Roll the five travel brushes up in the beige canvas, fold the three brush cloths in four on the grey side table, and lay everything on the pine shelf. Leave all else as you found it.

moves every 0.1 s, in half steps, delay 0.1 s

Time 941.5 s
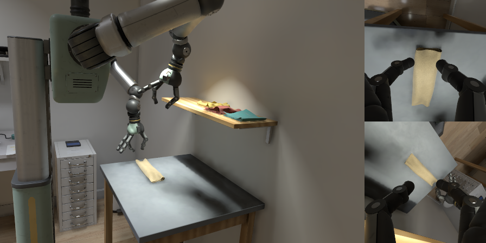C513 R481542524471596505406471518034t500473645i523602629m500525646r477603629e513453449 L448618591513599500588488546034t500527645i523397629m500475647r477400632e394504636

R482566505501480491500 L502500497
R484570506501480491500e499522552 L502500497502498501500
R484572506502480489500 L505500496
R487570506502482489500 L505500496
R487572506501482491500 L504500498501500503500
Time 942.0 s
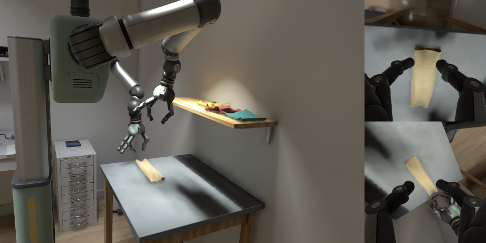C513 R477560527479598499402479500034t500473645i523602629m500525646r477603629e513459463 L449619591512599500588490547034t500527645i523397629m500475647r477400632e397505635

R489570505501482491500 L504500498
R489570505503482492500 L505500496
R491566506503484492500e492534545 L504502498
R493562507503484492500 L504502498502500501500
R495562508503484492500 L505500496
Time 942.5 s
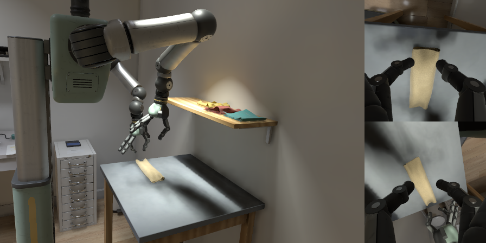C513 R475581529488599498403488481034t500473645i523602629m500525646r477603629e512469476 L451619591510599501588491547034t500527645i523397629m500475647r477400632e399505635

R499560509503486492500 L505500496501500503500
R501560510503486492500 L507502497501500503500
R504560512503486492500 L507502497501500503500
R507560512503486492500 L508502496
R508560513503488492500 L508502496502500501500
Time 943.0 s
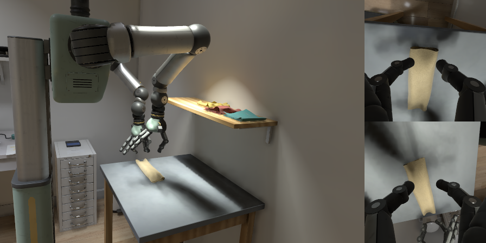C513 R475599533495600498406495468034t500473645i523602629m500525646r477603629e509480486 L452620591508600501588492547034t500527645i523397629m500475647r477400632e403506634

R512560515504488493500e493558517 L507502497502500504500
R515558514504488493500e500566507 L507502497
R514552512504490493500e501566498 L508502496
R511546512504490493500e498560499 L505502496502500501500
R509538508503492495500e498552496 L504502498501500503500
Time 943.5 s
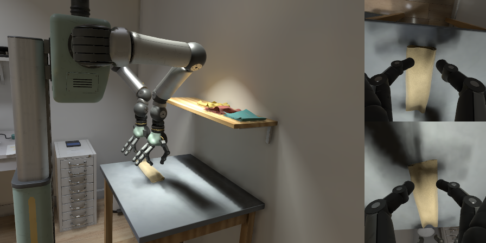C513 R479615538502600501410502457034t500473645i523602629m500525646r477603629e508495490 L455621591506600502588494547034t500527645i523397629m500475647r477400632e408507633

R507528507502494497500e499540494 L504500498
R506516502
hold
hold
hold
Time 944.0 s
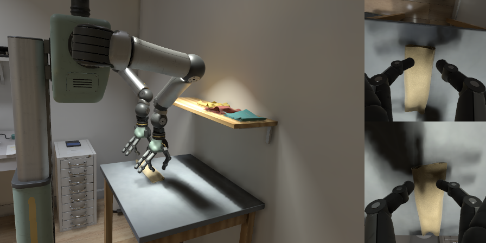C513 R481622540504600502412504453034t500473645i523602629m500525646r477603629e507504489 L456622591505600502588495547034t500527645i523397629m500475647r477400632e409507633

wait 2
R501500498 L501502498
R504504501 L504506498502500501500
R504508501499500502500 L504506498501500503500
R504508501 L504508498
R506508502499500502500e498514499 L504508498499500502500
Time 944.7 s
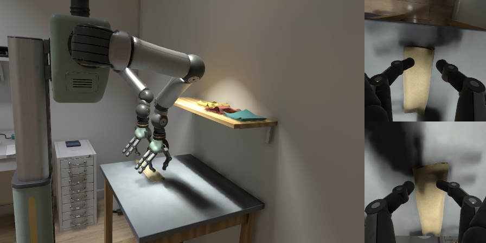C513 R482623540503600502412504453034t500473645i523602629m500525646r477603629e507504489 L456623591504600502588496547034t500527645i523397629m500475647r477400632e411508632

R504508501499500502500e501522491 L504508498499500502500
R504508501499500502500 L504508498499500502500
R504508501501500503500 L502508497501500503500
R504510501501500503500 L501508498501500503500
R503508499498500503500e497514501 L503508499498500503500
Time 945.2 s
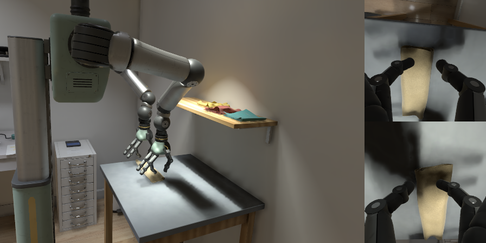C513 R483625541501600501412502453034t500473645i523602629m500525646r477603629e507508488 L457626591502600501588498547034t500527645i523397629m500475647r477400632e413509631

R501508498 L503510499
R501510498499500502500 L501510498499500502500
R501510498499500502500 L499510497501500503500
R501510498499500504500 L499508497501500503500
R501510498499500504500 L499508497499500502500
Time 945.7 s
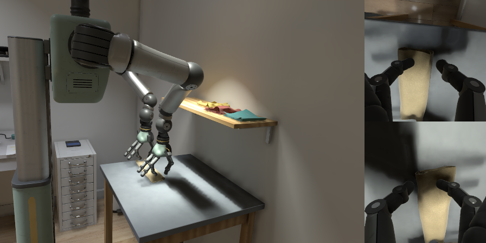C513 R484628541499600499412499453034t500473645i523602629m500525646r477603629e507511488 L458629591499600500588501547034t500527645i523397629m500475647r477400632e415511630

R501510498498500503500 L501510498498500503500
R498508499 L500510500
R498508499499500502500 L498508499499500502500
R499508497499500502500 L499508497499500502500
R499506497499500502500
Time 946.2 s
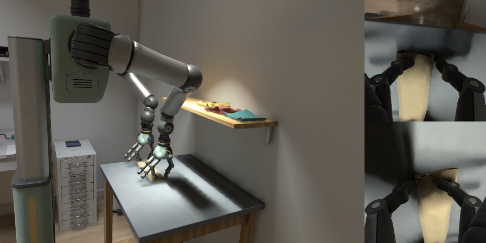C513 R484631542496600498412495453034t500473645i523602629m500525646r477603629e506513489 L458632591497600499588503547034t500527645i523397629m500475647r477400632e417513629

L499500497
hold
hold
L498500496
R498500499 L499502497
R499504497 L499504497
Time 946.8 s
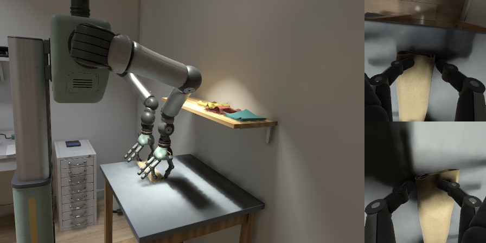C513 R484632542495600497412494453034t500473645i523602629m500525646r477603629e505514489 L458633591496600498588504547034t500527645i523397629m500475647r477400632e417513629

R498504496 L499504497
R498504496 L498504499
R499504497 L498502499
R499504497
R499504497 L498502499
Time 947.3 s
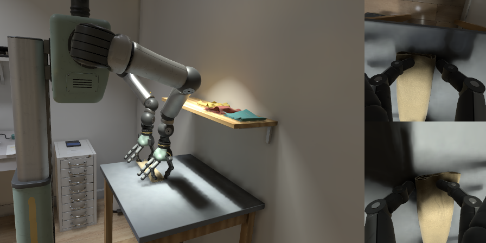C513 R484633542495600497412494453034t500473645i523602629m500525646r477603629e505515489 L458634591496600498588504547034t500527645i523397629m500475646r477400632e417514629

Rm500500501
L498504499
Lm500499501
hold
Lm500498501
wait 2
Rt500501500m500498500 Lt500498500m500500501r500497497
Rt500505500m500495500 Lt500495500m500503501
R498502496
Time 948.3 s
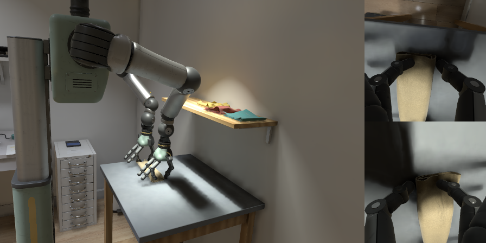C513 R484634542495600497412494453034t500473645i523602629m500525646r477603629e505515489 L458634591496600498588504547033t500527645i523397629m500476646r477400632e418514629

Lt500495500m500504501
Rt500505500m500496500 L501502498t500495500m500504501
Rt500505500m500496500 Lt500495500m500504500
Rm500496500 Lt500495500m500505500
Rt500505500m500496500 L500502500t500495500
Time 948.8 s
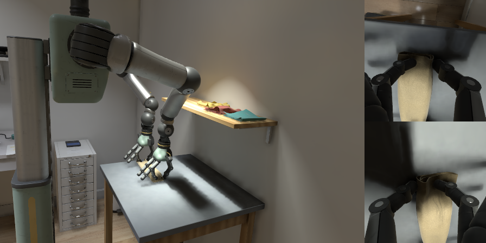C513 R484634542495600497412494453023t500480645i523602629m500521646r477603629e505515489 L458634591496600498588505547024t500520645i523397629m500479646r477401632e418514628

R501504498t500505500 Lt500495500
Rt500505500m500496500 Lt500495500m500504500
R499502497t500505500m500501500 Lt500495500m500504500
Rt500505500 Lt500495500m500500501
Rt500505500 Lt500494500
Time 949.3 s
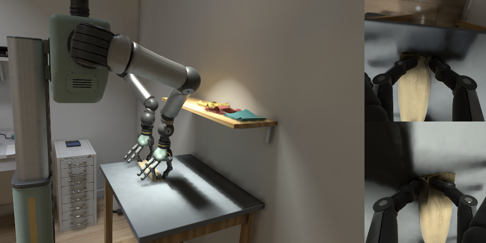C513 R484634542495600497412494453016t500485645i523602629m500519646r477603629e505515489 L458634591496600498588504547017t500515645i523397629m500480646r477401632e418514629

Rt500505500 Lt500494500
Rt500506500m500501501 Lt500494500m500501500
Rt500506500m500501501 Lt500493499
R499504494t500506499 L497502498t500490495i500502502m500516495r500498498
Rt500507499 Lt500481490i500506505m500530487r500501500
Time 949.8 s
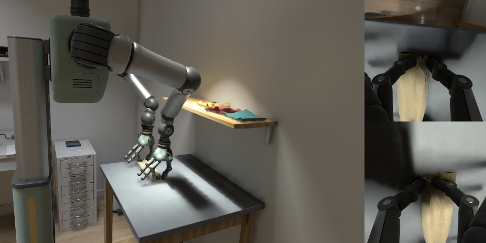C513 R484633542495600497412495453014t500490646i523602629m500521646r477603629e505515489 L459634591496600498588504547014t500510646i523397629m500478647r477401632e418514629

Rt500507499 Lt500476485m500539479r500504503
R498502496t500502499m500499500 Li500506505r500505504
Rt500510495i500497502m500484495r500497503 L498502499i500506505r500504503
Rt500518489i500494505m500470487r500494505 Li500506505r500503502
Rt500524485i500494505m500462480 L498502499i500507505
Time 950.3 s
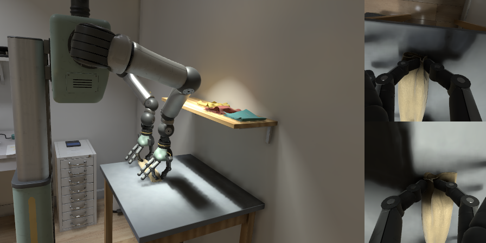C513 R484634542495600497412494453007t500495645i523602630m500520646r477602629e505515489 L458634591496600498588504547001t500505643i523404635m500486645r477408638e417514629

Ri500494505r500494505
R499502497i500494505r500494505 Lr500499499
Ri500493505r500493505 Li500503502
R499504494i500493504m500466482r500493505 Li500504502
Ri500493504r500494504 Lr500497498
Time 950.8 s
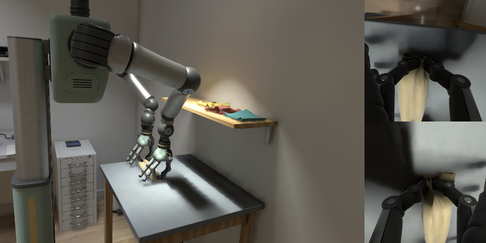C513 R484634542495600497412494453001t500498643i523593637m500517645r477594637e505515489 L458634591496600498588504547001t500505643i523411640m500486645r477414642e417514629

R499502497i500493504r500493504 L498504499
Ri500493504 Li500504502
Ri500493504 L498502499i500504502
Ri500494503r500496502 Li500504502
Rr500495502 Li500503501
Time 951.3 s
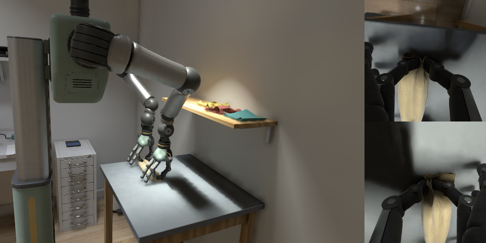C513 R484634542495600497412494453001t500498643i523582643m500517645r477585642e505515489 L458634591496600498588504547001t500505643i523417643m500486645r477414642e417514629

Li500503501
Ri500498501r500496502 Li500503501
Rr500497501
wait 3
R501504496
hold
hold
R499502497
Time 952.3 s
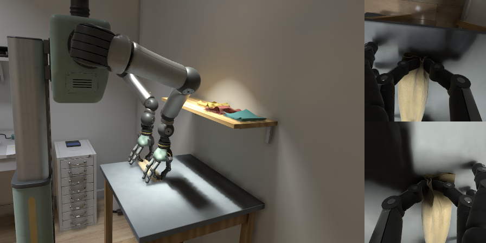C513 R484634542495600497412494453001t500498643i523578645m500517645r477577645e505515489 L458634591496600498588504547001t500505643i523422645m500486645r477414642e417514629

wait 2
R499498494 L498498499
R497494493 L497494498
R496490495 L495490497
R496484495 L495486497
R496482495 L495482497
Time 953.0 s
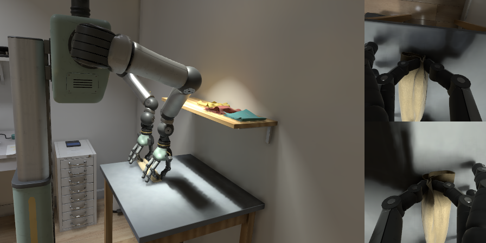C513 R484633541495600497412494453001t500498643i523578645m500517645r477577645e505514489 L458633591496600498588504547001t500505643i523422645m500486645r477414642e417513629

R496482495 L494482494
R496484495 L495484497
R496486495 L497486498
R498490496 L498488496
R498492496 L498490496
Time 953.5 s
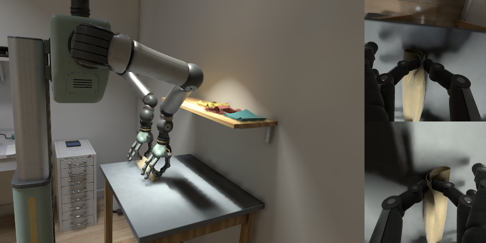C513 R483628541495600497412495453001t500498643i523578645m500517645r477577645e507512488 L457629590496600498588504547001t500504643i523422645m500486645r477414642e415511630

hold
hold
hold
hold
hold
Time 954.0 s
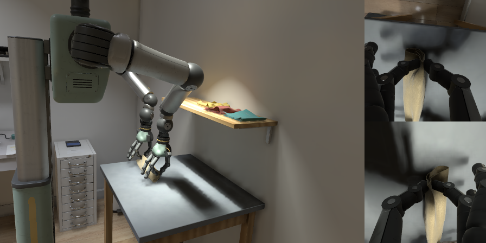C513 R483628540495600497412494453001t500498643i523578645m500517645r477577645e507511488 L457628590496600499588504547001t500504643i523422645m500486645r477414642e415511630

hold
R497492498 L497492498
R493486496503500499500 L493486496
R493482493502500497500 L492480495501498498500
R491478492503500495500 L490478493502498497500
R490474493503500495500 L490474493502500497500
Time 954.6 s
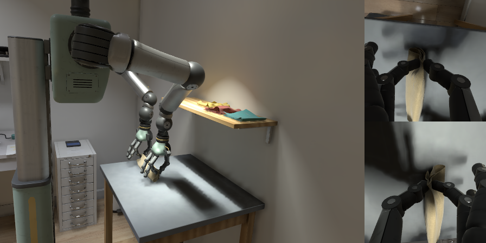C513 R482626540496600498412496453001t500498643i523578645m500517645r477577645e508510487 L456626590497600499588503547001t500504643i523422645m500486645r477414642e414510631

R490474493502500497500 L492474495502500497500
R492474495502500497500 L493474496502500497500
R494476494502500497500 L492476495
R494476494502500497500 L493474493499500497500
R494474494502500497500 L493474496502500497500
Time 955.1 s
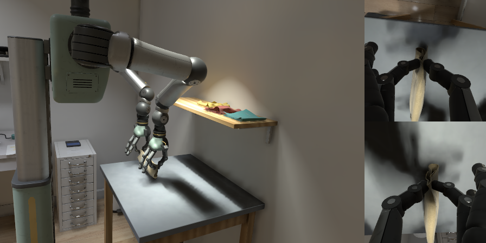C513 R480619539500600500412500453001t500498643i523578645m500516645r477577645e509506486 L453620589500600500588500548001t500504643i523422645m500486645r477414642e410507632

R493476496 L495476497502500497500
R495480497501500498500 L496478495
R498484496 L498482496501500498500
R499488497 L499488497
R499492497 L499492497
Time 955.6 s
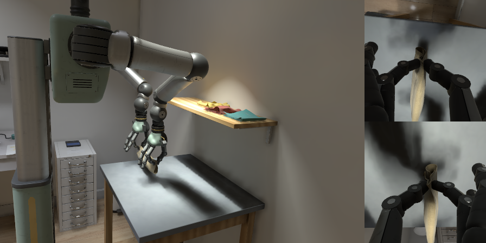C513 R479614538502600502412503453001t500498644i523578645m500516645r477577645e510502485 L452614588502600501588497548001t500504643i523422645m500486645r477414642e407505634

hold
hold
hold
hold
R496490499501500498500 L496490499
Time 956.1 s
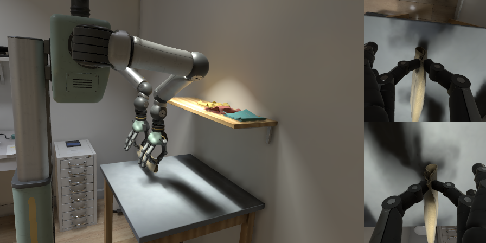C513 R479613538502600502412503453001t500498644i523578645m500516645r477577645e510502485 L453613588502600502588497547001t500504643i523422645m500486645r477413642e407504634

R492478502 L493478503e493484503
R489468505 L489466505
R487460508 L487460506
R487456508498502499500e495472511 L486458507
R488456507e494468513 L490456508501502498500
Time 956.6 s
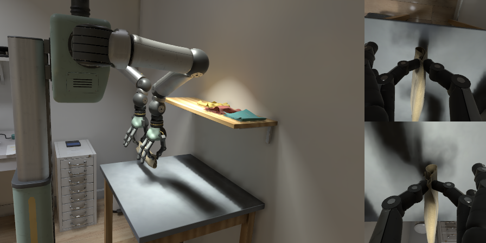C513 R477607540503600502412503453001t500498644i523578645m500516645r477577645e510498486 L451607590502600502588497547001t500504643i523422645m500486645r477413642e403500635

R488458507 L491458506
R489458505 L489458505
R492456504 L493456503
R494458501 L494458501
R494458501 L494456501
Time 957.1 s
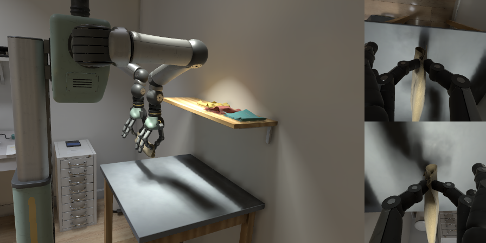C513 R474595542503600501412503453001t500498644i523578645m500516645r477577645e509490488 L448596592503600502588496547001t500504643i523422645m500486645r477413642e397495636

R496458499 L496456499
R498456499e499486497 L498456499e492478502
R498456499e496456499 L499456497e494472501
R499458497e489436502 L499458497e497468501
R501456498e492448497 L499456497e497470501
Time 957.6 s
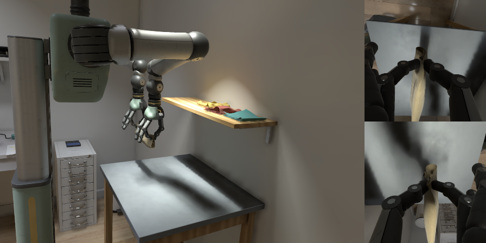C513 R474584543503600501412503453001t500498644i523578645m500516645r477577645e509482487 L448584593503600502588496547001t500504643i523422645m500486645r477413642e394490636

R498454499 L501454498e496468499
R499456497 L502454497e496466499
R502454497 L502454497e497462498
R503454499e493456493 L502454497e494464498
R499458497e486448496 L499456497e492472497
